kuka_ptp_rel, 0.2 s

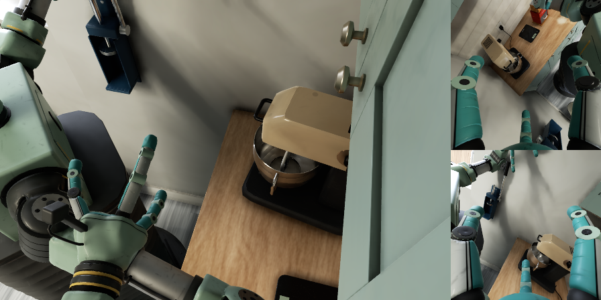R joints 66 49 54 142 -89 127 -85, 201 -267 518, 56 83 -7, 83 -56 -7, 142, tips 0 -82 147, 71 41 147, -71 41 147. L joints 121 32 -37 102 -101 128 -109, 301 84 638, 22 -65 -73, -95 -30 -2, 142, tips 0 82 147, 71 -41 147, -71 -41 147. Torso joints 478. Camera 202 -584 971, 26 50 -82, 86 -50 -3

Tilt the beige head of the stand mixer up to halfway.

R: PTP_REL {A1 -0.07, A2 -0.07, A3 0.05, A4 0.04, A5 -0.03, A6 0.02, A7 0.03}
R: SET_thumb({thumb_x 0.0, thumb_y 1.0, thumb_z 0.0})
R: SET_index({index_x -1.0, index_y 0.0, index_z 0.0})
R: SET_middle({middle_x 1.0, middle_y 0.0, middle_z 0.0})
L: PTP_REL {A1 0.03, A2 0.02, A3 -0.09, A4 -0.09, A5 0.02, A6 0.05, A7 -0.11}
